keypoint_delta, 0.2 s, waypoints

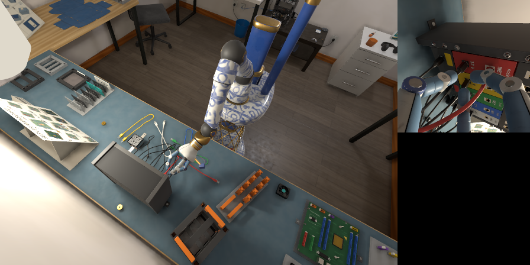R -69 807 287, -64 48 -60, -64 -77 8, 22, tips 0 -19 147, 16 9 146, -16 10 147. Base. Camera 953, 6 85 52, 100 -7 0

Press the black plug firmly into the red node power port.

R501498502503504499497497500t500498500i501501500m499501500 B500500500
